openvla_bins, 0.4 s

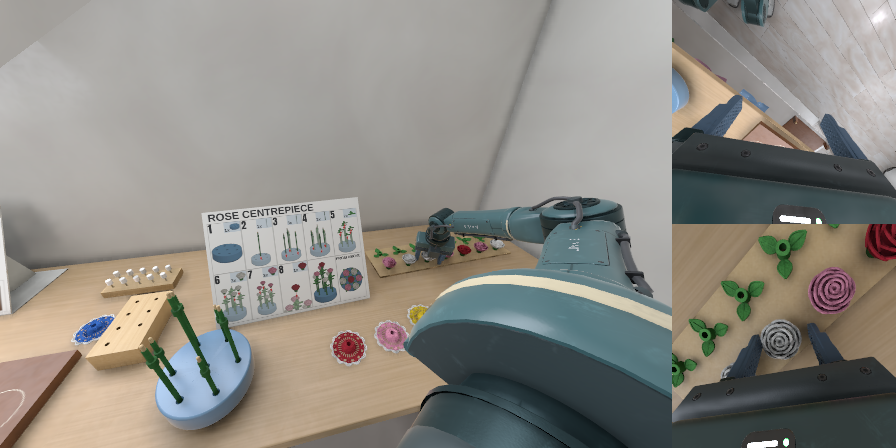R 328 123 797, 11 63 77, 95 15 -27, 64. L -453 295 66, 0 87 50, -73 34 -59, 110. Base. Head -43 30. Camera 523, 0 -87 -49

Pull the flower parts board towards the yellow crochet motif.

126 146 97 128 128 128 149 128 128 128 128 128 128 255 128 128 128 128 128
